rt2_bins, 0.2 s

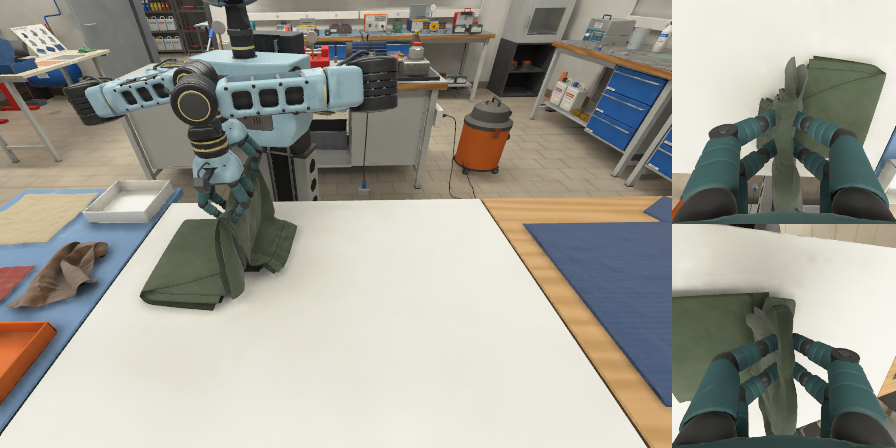R 302 128 211, -11 28 -95, -33 89 30, 3, tips 18 -9 128, 19 11 129, -19 12 129, -19 -9 128. L 458 186 210, -1 2 -100, 34 -94 -2, 3, tips 18 10 128, 19 -9 128, -19 -10 129, -19 10 129. Base. Camera 849 556 571, -73 -27 -62, -34 94 -1

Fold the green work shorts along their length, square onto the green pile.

0 131 119 118 128 128 128 255 128 128 128 128 128 128 128 128 128 128 128 128 132 119 119 130 129 128 255 128 128 128 128 128 128 128 128 128 128 128 128 128 128 128
